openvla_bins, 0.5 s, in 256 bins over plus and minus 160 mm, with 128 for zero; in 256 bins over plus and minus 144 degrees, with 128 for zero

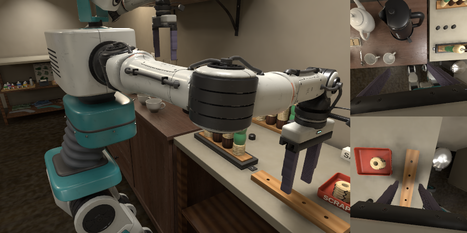R 309 168 589, 2 93 37, -87 20 -45, 70. L -45 -272 1037, 2 93 37, 56 29 -78, 128. Base. Camera 443, -2 -93 -37

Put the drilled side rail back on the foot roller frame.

128 138 131 128 128 128 139 128 128 128 128 128 128 255 128 128 128
